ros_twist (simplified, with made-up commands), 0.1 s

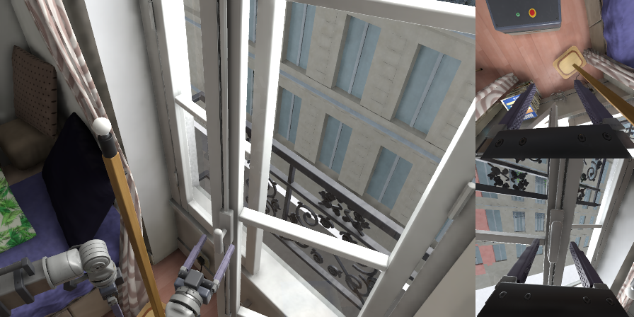R 783 72 1010, 75 66 0, -66 75 -1, 63. L 510 170 771, 0 0 -100, 0 100 0, 80. Camera 592 -417 1832, 32 63 -71, 90 -44 1

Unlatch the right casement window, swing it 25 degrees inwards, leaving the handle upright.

right_twist: {linear: {x: -0.119, y: -0.102, z: 0.001}, angular: {x: 0.00, y: 0.00, z: 0.00}}
right_gripper: {position: 0.080}
left_twist: {linear: {x: 0.000, y: 0.000, z: 0.000}, angular: {x: 0.00, y: 0.00, z: 0.00}}
left_gripper: {position: 0.080}
